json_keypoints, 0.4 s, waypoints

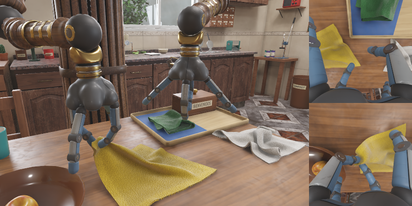R 643 -186 112, 4 3 -100, 68 74 5, 4, tips 0 -14 174, 116 0 177, -3 9 173, -115 0 177. L 629 120 147, 0 0 -100, -71 71 0, 65, tips 0 43 179, 147 0 157, 0 -42 179, -145 0 158. Base. Camera 1167 -306 389, -83 46 -30, 49 87 0
{"right": {"points": [638.2, -189.6, 231.4, 634.5, -194.6, 111.0, 650.5, -177.2, 112.1], "thumb": [0.0, -13.9, 174.1], "index": [115.6, -0.1, 176.9], "middle": [-2.8, 9.4, 172.7], "ring": [-115.4, -0.1, 176.5]}, "left": {"points": [629.0, 120.0, 266.6, 598.4, 150.3, 146.7, 658.8, 90.2, 146.4], "thumb": [0.0, 42.6, 178.8], "index": [146.6, 0.0, 157.0], "middle": [0.3, -42.2, 178.9], "ring": [-145.4, 0.1, 158.2]}, "base": [0.0, 0.0, 0.000]}

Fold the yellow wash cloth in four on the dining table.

{"right": {"points": [611.1, -216.3, 232.2, 615.0, -210.8, 112.0, 626.6, -194.8, 114.7], "thumb": [0.0, -9.9, 173.1], "index": [115.8, 0.0, 177.3], "middle": [0.2, 3.4, 169.7], "ring": [-115.1, 0.0, 176.6]}, "left": {"points": [630.6, 62.9, 252.7, 600.6, 92.0, 132.4, 661.0, 31.9, 133.0], "thumb": [0.0, 42.1, 178.8], "index": [146.4, 0.0, 157.2], "middle": [0.3, -41.4, 178.8], "ring": [-146.2, 0.2, 157.6]}}
